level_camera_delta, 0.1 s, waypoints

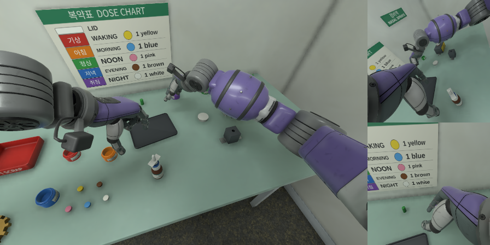R -65 374 494, -58 81 4, 8 1 100, 14, tips 15 26 124, 15 67 126, 6 44 75, -10 40 66. L -121 296 225, 1 100 2, -50 2 -86, 44, tips 15 -7 125, 15 -88 126, 6 -44 73, -10 -40 65. Base. Head -16 47. Camera 1321, 0 73 68, 100 0 0

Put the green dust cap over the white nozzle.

R430516545504497529499t500500501i499500500m500499500r500500501 L420480534501500499502t500502500i500499500m500500501r500500500 B500500500 E505499
